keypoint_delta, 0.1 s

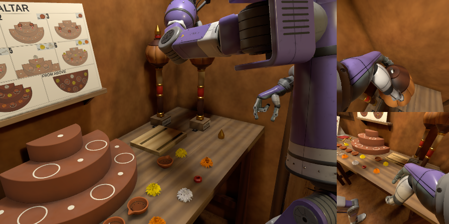R 380 396 918, -16 91 -39, -93 0 38, 28, tips 15 17 124, 15 77 126, 6 43 75, -10 40 66. L 153 124 1187, 39 92 2, 7 0 -100, 92, tips 15 7 124, 24 -102 126, 6 -99 125, -10 -43 56. Base. Camera 562, -1 37 93, 100 2 0

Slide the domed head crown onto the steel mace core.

R500500500496500502504500499t500500500m500500500r500500501 L500501500500499495499499504t500500500i500498499m500498500r500500500 B500500500
